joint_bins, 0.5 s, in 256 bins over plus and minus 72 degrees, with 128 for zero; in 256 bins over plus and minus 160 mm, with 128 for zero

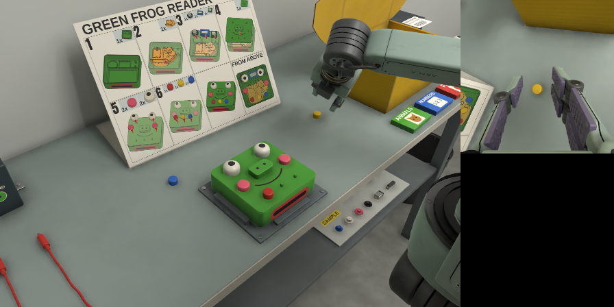R joints 89 103 -82 121 -113 81 106, 703 -287 68, 46 -42 -78, -86 -41 -29, 41. Torso joints 548. Camera 162 342 555, 64 -42 -64, -56 -83 -1

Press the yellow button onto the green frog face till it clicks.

104 124 126 74 179 151 92 88 128
